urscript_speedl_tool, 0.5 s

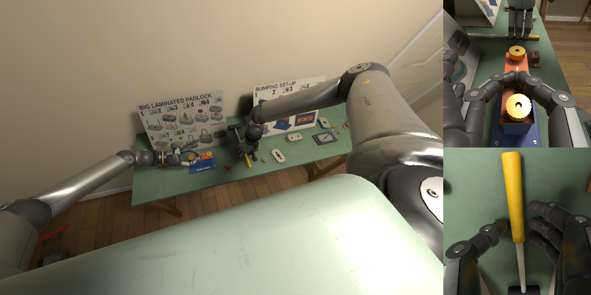R 137 726 397, -2 100 4, -97 -1 -25, 28, tips 0 -23 145, 23 22 146, 0 23 146, -23 22 147. L -118 647 343, 93 31 21, 21 3 -98, 0, tips 0 7 144, 23 -78 145, 0 -6 146, -23 -78 145. Base. Head -16 58. Camera 1600, 0 85 52, 100 0 0

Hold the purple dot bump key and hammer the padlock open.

speedl(in_tool([0.000, -0.001, 0.012, 0.00, 0.00, 0.00]), a=5) # right
rq_move(203) # right
set_thumb([0.000, 0.003, -0.002]) # right
set_index([0.000, 0.000, 0.000]) # right
set_middle([0.000, -0.004, 0.000]) # right
set_ring([0.000, -0.004, 0.000]) # right
speedl(in_tool([0.000, 0.000, 0.000, 0.00, 0.00, 0.00]), a=5) # left
rq_move(255) # left
set_thumb([0.000, 0.000, 0.000]) # left
set_index([0.000, 0.000, 0.000]) # left
set_middle([0.000, 0.000, 0.000]) # left
set_ring([0.000, 0.000, 0.000]) # left
set_base([0.000, 0.000, 0.000])
set_head([0.00, 0.00])
